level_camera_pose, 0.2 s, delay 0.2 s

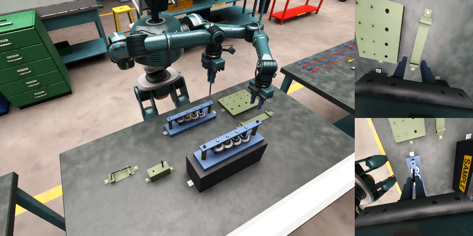R 128 535 758, -1 100 -1, 47 0 -89, 9. L 352 661 712, 1 100 1, 45 1 -89, 36. Base. Camera 779, -4 72 69, 100 6 0
R532634440499600499547500411009 L588665428501600501545501411036 B500500500

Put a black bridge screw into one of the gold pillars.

R533642441499600500547500412000
